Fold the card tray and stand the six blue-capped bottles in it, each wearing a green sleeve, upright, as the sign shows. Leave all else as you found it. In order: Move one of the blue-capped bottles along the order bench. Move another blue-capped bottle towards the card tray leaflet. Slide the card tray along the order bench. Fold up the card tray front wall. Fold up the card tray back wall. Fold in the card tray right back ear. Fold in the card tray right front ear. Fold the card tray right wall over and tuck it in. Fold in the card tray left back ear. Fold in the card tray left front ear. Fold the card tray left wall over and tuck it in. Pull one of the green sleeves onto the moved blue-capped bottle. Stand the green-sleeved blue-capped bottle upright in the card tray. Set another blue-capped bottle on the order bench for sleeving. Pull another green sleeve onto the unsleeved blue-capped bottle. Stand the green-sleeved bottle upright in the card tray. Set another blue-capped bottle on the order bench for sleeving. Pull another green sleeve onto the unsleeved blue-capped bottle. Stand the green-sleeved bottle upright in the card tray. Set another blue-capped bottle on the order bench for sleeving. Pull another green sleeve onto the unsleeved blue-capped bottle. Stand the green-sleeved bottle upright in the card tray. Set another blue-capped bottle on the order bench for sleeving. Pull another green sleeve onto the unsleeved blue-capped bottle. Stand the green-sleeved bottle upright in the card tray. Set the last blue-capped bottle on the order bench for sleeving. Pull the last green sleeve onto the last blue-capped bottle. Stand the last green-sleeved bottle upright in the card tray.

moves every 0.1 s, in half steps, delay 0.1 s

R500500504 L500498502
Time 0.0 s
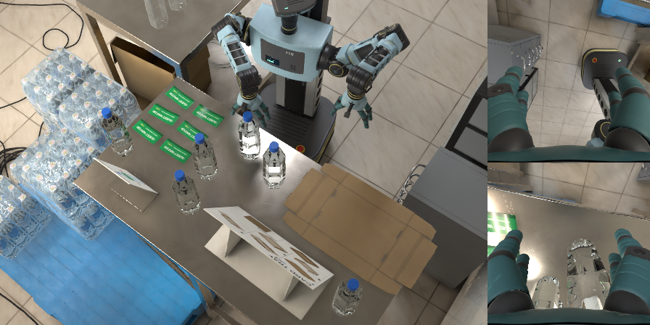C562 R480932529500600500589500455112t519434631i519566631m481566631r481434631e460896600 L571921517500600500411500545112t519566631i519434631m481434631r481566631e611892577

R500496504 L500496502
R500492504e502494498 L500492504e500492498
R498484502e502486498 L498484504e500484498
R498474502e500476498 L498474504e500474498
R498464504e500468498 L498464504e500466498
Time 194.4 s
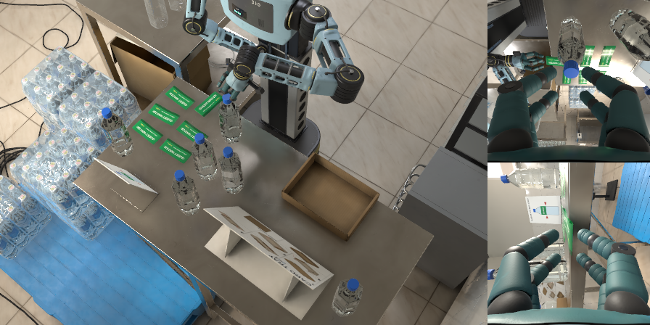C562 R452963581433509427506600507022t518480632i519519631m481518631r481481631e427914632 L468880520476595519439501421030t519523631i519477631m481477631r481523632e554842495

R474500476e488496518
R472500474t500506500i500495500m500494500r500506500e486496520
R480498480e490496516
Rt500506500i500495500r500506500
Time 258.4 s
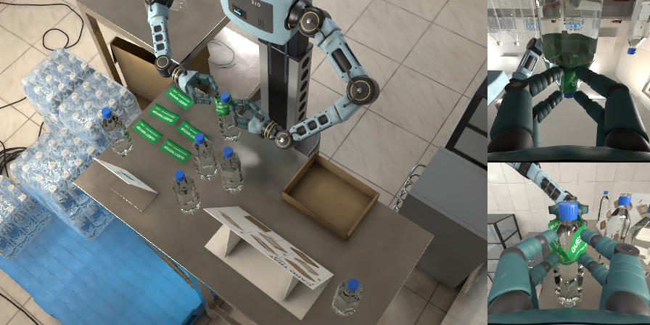C562 R445909537579501439439500421026t518479631i519521631m481521631r481479631e394893646 L467908520421500561439500421015t519515631i519485631m481485631r481515631e572866505

R490552510514500518500t500504500i500496500m500496500r500505500 L504486502
R490554512516500520500t500502500i500498500m500498500r500501500 L496484506t499500500i500499500
R492554512516500520500t500502499i500497499m500497499r500503499 L492482508e494492494
R492554510516500520500t500502500i500498500m500498500r500501500
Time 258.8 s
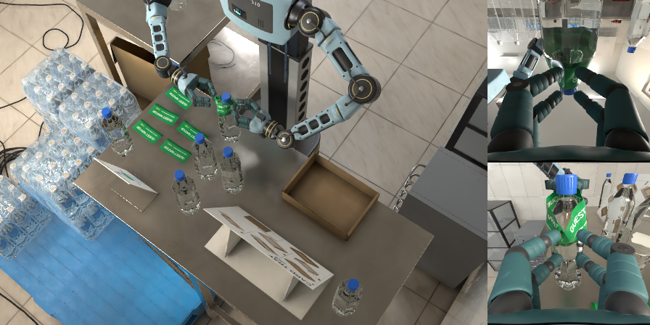C562 R443919538578514440439501421018t518483631i519517631m481517631r481484631e392892645 L468906519421500561439500421013t519515631i519485631m481485631r481515631e573865505

R492552508514500520500i500498499m500497499r500503499
R502540500t500501500m500498500
R514524492506500508500t500499500i500501500m500501500r500499500
R524514484t500501500i500499500m500499500r500502500
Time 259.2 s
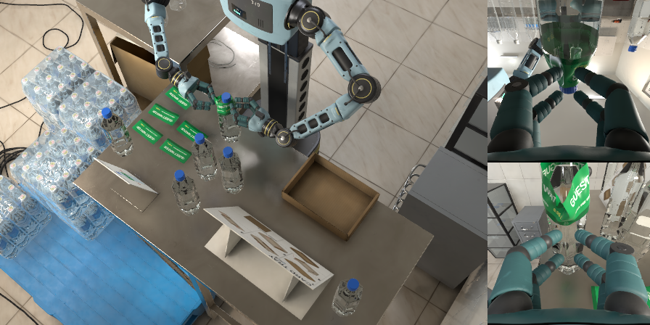C562 R443925539577524441439500421015t518485631i519515630m481515630r481486630e391891645 L467905520421500561439500421014t518515631i519485631m481485631r481515631e573864505

R528508480502500502500 L500498504
R528504482i500498500r500502500e500506474 L496498506
R524500484i500500501m500500501r500499501 L492500510
R522498486m500501501r500498501 L488500512
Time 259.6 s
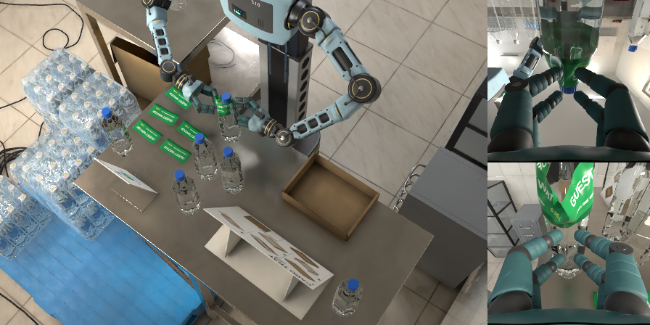C562 R447927536577525441439500421013t518485631i519514630m481514630r481487630e392892641 L467905520421500561439500421014t518515631i519485631m481485631r481515631e573864505

R518496488 L488500514
R514498492
L494498508
Rt501499501
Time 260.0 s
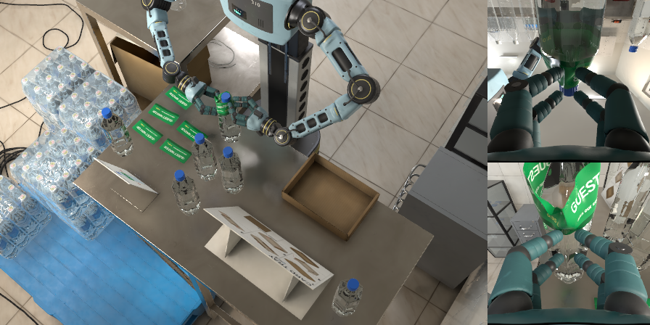C562 R449927534577525441439500420013t518486630i519515631m481515631r481485631e392893639 L466905521421501561439500421014t518516631i519486630m481485631r481515631e573864505

Lt501499500
Li500499502
L496500508
hold
R506496498 L498504508t500498499
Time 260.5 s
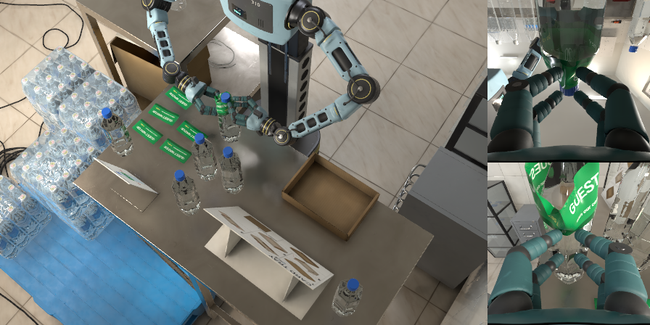C562 R449927534577525441439500420014t519485631i519515631m481515631r481485631e392893639 L466905521421501561439500421015t519516632i519485631m481485631r481515631e573864505

R504492498 L498506506
R504490498 L498508504
R504488498 L500510504
R502488498t501502500 L500512502t501498499
R502488498 L500512502
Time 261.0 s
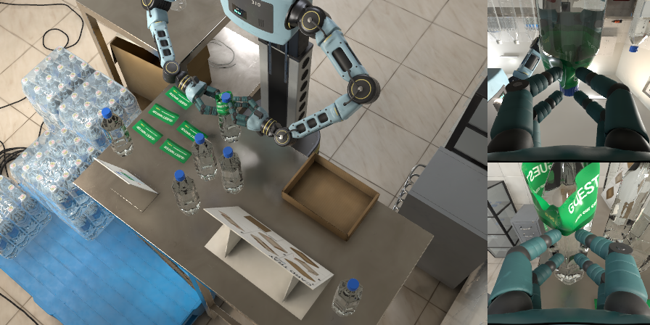C562 R449926534577525441439500421016t519483632i519516631m481515631r481485631e392892639 L466905521421500561439500421015t518516631i519485631m481485631r481515631e572865505

R502488498 L500512502500500500500
R502488498t500504499 L500512502
R502488498 L500512504t501497500
R502488498 L500512504i500503499
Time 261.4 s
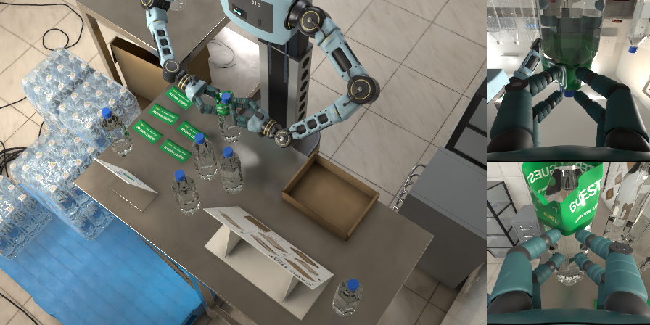C562 R449924534577525441439500421017t519483632i519516631m481515631r481485631e391892639 L467906520421500561439500421017t519516631i519482632m481485631r481515631e572865505

R502488498t500505499i500498500 L500512504
R502488498 L500512504i500505498
Rt501505499
Rt501505499i500498500 Lt501496499i500505498
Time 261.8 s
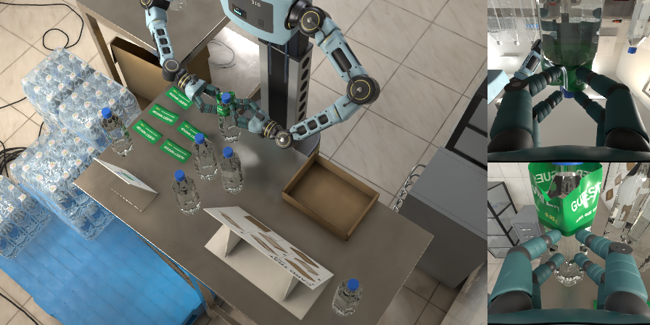C562 R449923534577526441439500421016t518483632i519516631m481515631r481485631e391891639 L467907520421500561439500421018t518516631i519482632m481485631r481515631e572865505

R502496498t501505498 Li500506498
Rt501506498
Lt501495499i500506498
Ri500497500 Li500507498
L498506506
Ri500497499 L500510504
L502514502t502494499i500507498
L504518500t502494498i500507498
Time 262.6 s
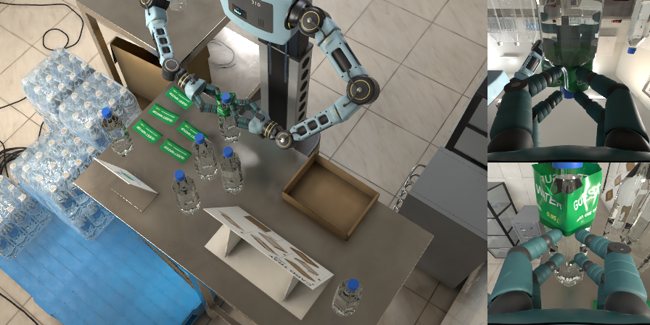C562 R449923534577525441439500421015t519484631i519516632m481515631r481485631e391891639 L468908520421500561439499421016t518516632i519484631m481485631r481515631e572865505

R502498498 L504520502i500507498
L502522504
R502500498i500497499 L500522506
R502504498t500506499 L498522506
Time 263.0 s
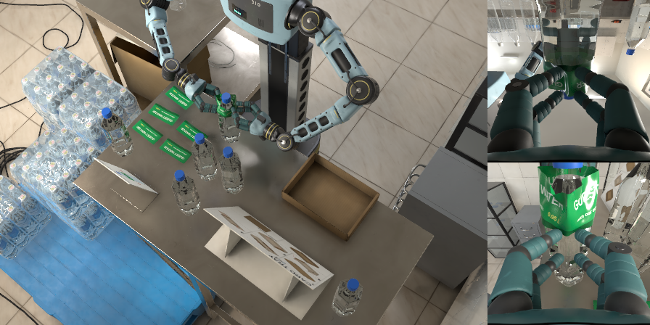C562 R449923534577525441439500421015t519485631i519515631m481515631r481485631e391891639 L469910519421500561439500421012t519515631i519487630m481485631r481515631e572866505

R502510498 L498522508i500503500
R504516498 L498524508t500497499i500502500
R504524498 L498528508i500501501
R504528498 L496530506t500498500
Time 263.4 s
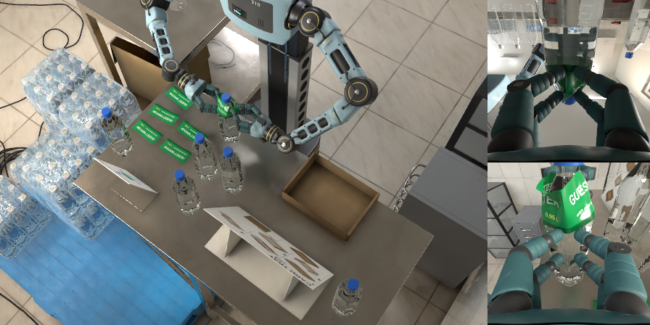C562 R449923534577525441440500420012t519486631i519514631m481515631r481485631e391892639 L469913519421500561439500421009t520514630i519488630m481485631r481515631e571868505

R504530498t499503499 L496530506t500498500i500500501
R504524498i500499500 L496522506
Rt499502499 Lt499498500i500500499
Ri500500499 Li500500499
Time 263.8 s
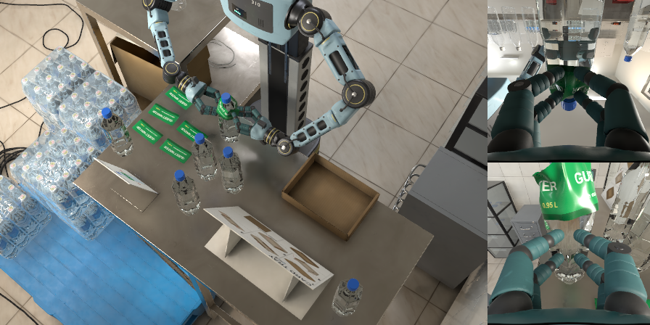C562 R449927534577525441439500420011t519487631i519514631m481515631r481485631e393893639 L469918519421500561439500421011t519514631i519487631m481485631r481515631e569870505

Ri500500499 Lt500499500
Rt500501500i500501500 Li500499500
hold
R500500500 L500500506t501500501
R490498506t499500500 L508500500t501501501
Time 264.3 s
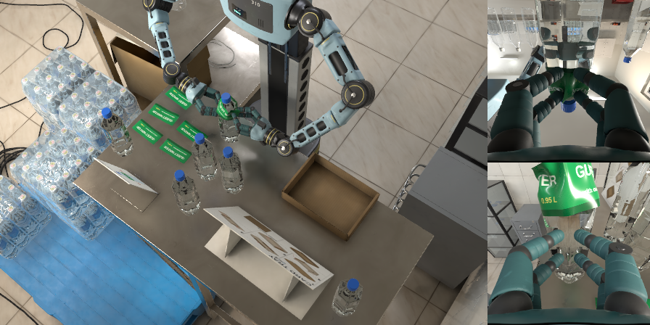C562 R449928534577525441439500420012t519487630i519515630m481515631r481485631e393894639 L469918518421500561439500421012t518513631i519486631m481485631r481515631e569870505

R480494514 L518498492
R480482516t500499500 L518494490
R486470514 L514488492
R494460508t501498501 L508486498t500501500
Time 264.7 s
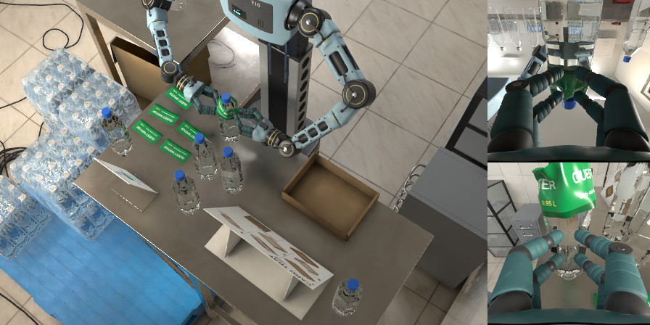C562 R447927536577526441439501421012t518486630i519515631m481515631r481485631e392893640 L471918517421500561439500421013t519514632i519486631m481485631r481515631e570870505

R500458504 L506486500
R500468502 L504490500
hold
L500496502
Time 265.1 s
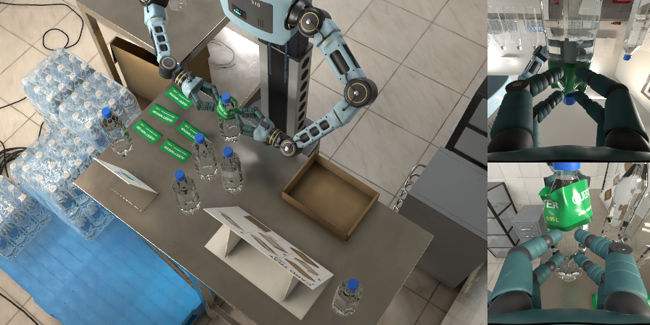C562 R446922536577526441439501421014t519485631i519515631m481515631r481485631e390890642 L472916517421500561439500421014t519515632i519486631m481485631r481515631e571869505

hold
hold
hold
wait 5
R510492494e494496488 L494494506
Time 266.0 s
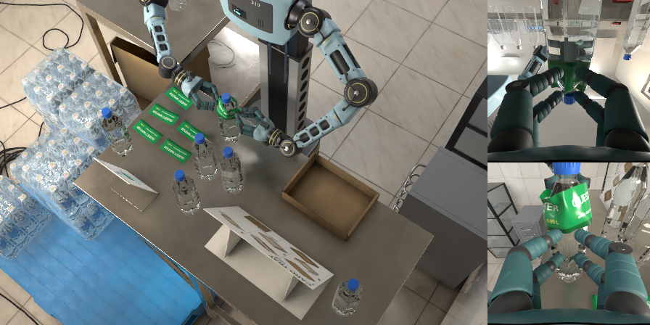C562 R446921536577525441439501421014t519485631i519515631m481515631r481485631e390890642 L471916517421500561439500421014t519515632i519486631m481485631r481515631e571868505

R520486488 L488490512
R522486484 L484490514
R520492488 L484494514
hold
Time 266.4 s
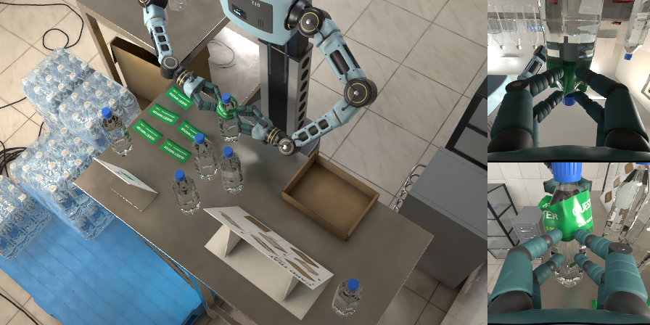C562 R449919534577526441439500421014t519485631i519515631m481515631r481485631e389889640 L470915518421500561439500421014t519515632i519486631m481485631r481515631e571869505

L494498508
R502506500
R502514500t500501500 L498502506
R502522500i500501501 L498504506
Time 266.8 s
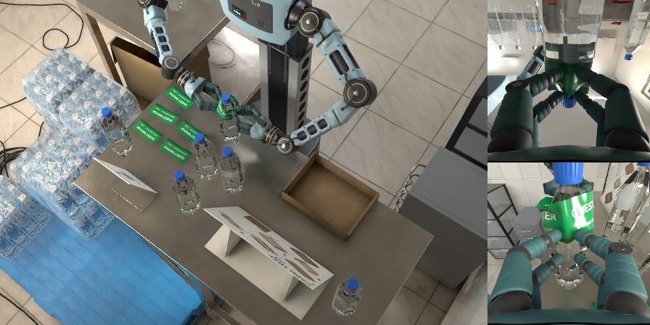C562 R449919534577525441439500420015t519484631i519515630m481515631r481485631e389890639 L469915518421500561439500421014t519516631i519486631m481485631r481515631e570869505

R502528500t500502499 L498506506t499499499
R502530498 L498512506
R502530498t499503499 L500516506t500498499
R502534500i500499500 L500520504
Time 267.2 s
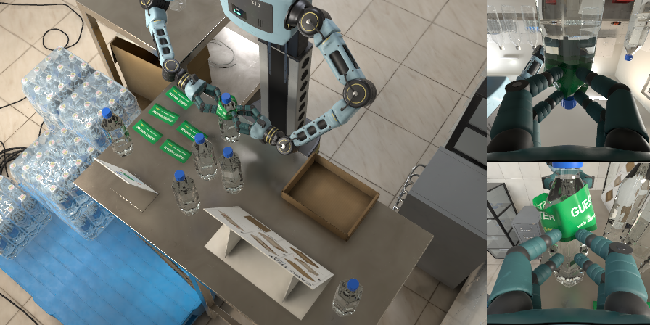C562 R449923534577525441439500421016t519484631i519516631m481515631r481485631e391891639 L469916519421500561439500421015t518516631i519485631m481485631r481515631e570869505

R502536500i500498500 L500524504
R504536500t500503500 L500528504t500497500
R504534500 L500528504i500499501
R504526500 L500524506
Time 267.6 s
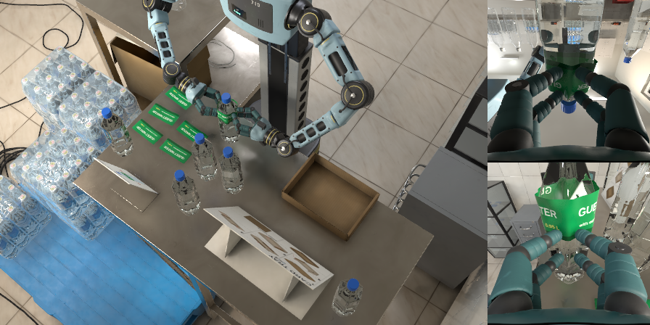C562 R449929534577525441439500421015t518484631i519516632m481515631r481485631e393894639 L469920519421500561439500421014t518515631i519485631m481485631r481516631e568872505

hold
R504508498i500498499 Li500501500
Lt501498500
Li500501499r500499499
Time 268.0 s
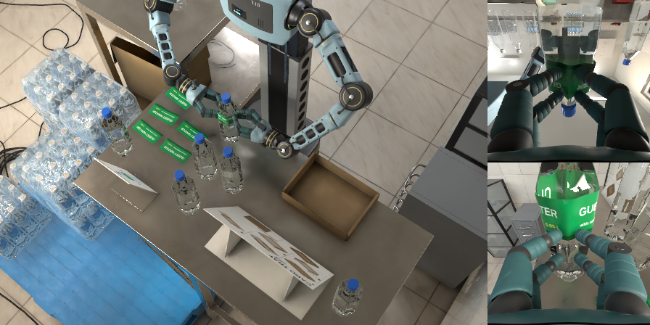C562 R449931534577525441439500420014t519485631i519515631m481515631r481485631e394895638 L469922519421500561439500421014t519515631i519485631m481485631r481516631e568873505

hold
Rt500503500
R504502498
R504510498 L498508506t500498499r500499500
R504518498t500503499 L498516506
R502524498 L500524506
R500524500 L502524504e484510498
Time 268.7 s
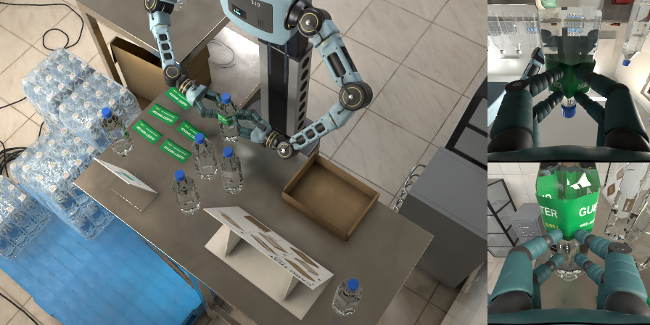C562 R449932534577525441439500420014t519485631i519515631m481515631r481485631e395895638 L469923519421500561439500421014t519515631i519485631m481485631r481515631e567873505

R490516508 L512520496e490504498
R480506516 L522508486t500498500
R468478526i500501500 L532488476
R464454532t500499500 L538468474500500500500t500501500
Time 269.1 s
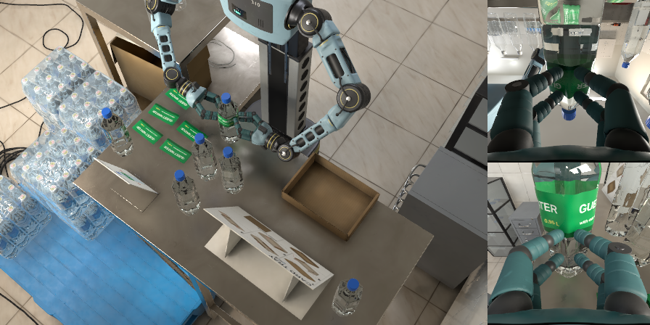C562 R448935534577525441439500421011t519487631i519514631m481515631r481485631e396896639 L470926518421500561439500421012t519514631i519485631m481485631r481515631e566874505

R472454526t500498500 L530468482
R484468516
Lr500501500
hold
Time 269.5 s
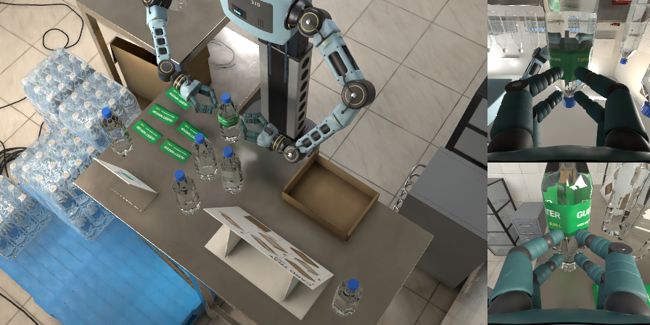C562 R443929538577526441439500421013t519486631i519515631m481515631r481485631e392892643 L475922514421500561439500421013t519514631i519485631m481485631r481515631e569870505

L500498500
hold
R498496506t500493500i500506500m500506500r500493500 L502492502498500498500t500507500i500493500m500494499r500506500
R482476518504500506500t500481500i500518500m500518500r500481500e478470512 L504464500490500488500t500516500i500485500m500485499r500515500
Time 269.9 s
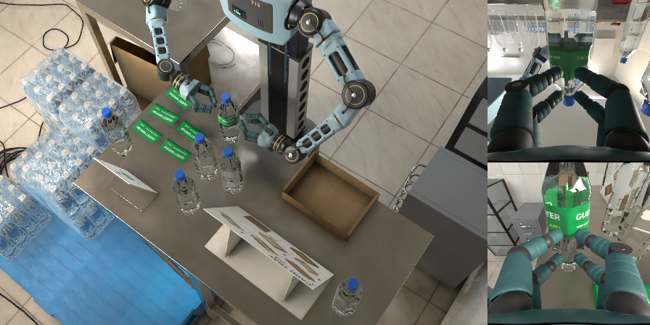C562 R443928538577526441439501421014t519485631i519515631m481515631r481485631e392892644 L475922514421500561439500421013t519515631i519485631m481485631r481516631e570870505

R464454532508500510500t500480500i500520500m500520500r500480500e462444526 L508430498480500474500m500486500
R450434542510500514500t500486500 L510402494472500464500
R444426548512500516500 L512390496468500460500r500504500
R442422550512500518500 L512384496466500460500
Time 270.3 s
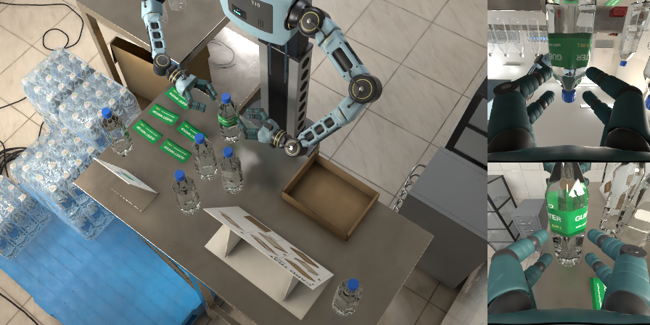C562 R439924541575531442439500421051t519466631i519533631m481533631r481467631e388885647 L476914513422513561439501421042t519530631i519472631m481472631r481529631e575862506

R444424548514498522500 L510386496466502458500
R454440540524488540500 L504400500464502456500
R466460528534480560500 L496418504462500452500
R474476520544474580500 L482430516456500444500
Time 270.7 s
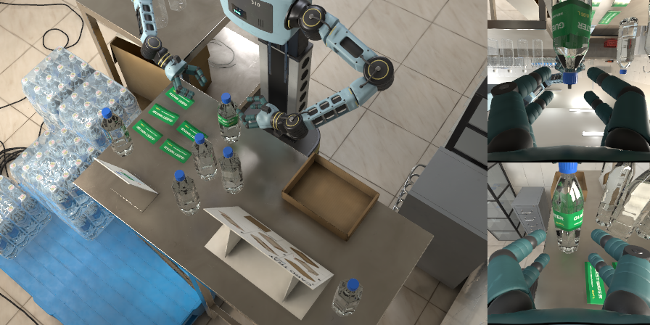C562 R430912549571544445440499420056t519464631i519536631m481536631r481464631e383872653 L477898513428541556438500421044t519530631i519470631m481470631r481530631e584852511

R474484514548474590500 L468434526450500434500
R474488512550474596500 L454438536442500426500
R472488510550474598500 L442444542436498422500
R474488510550472598500 L432454546434496424500e294448410
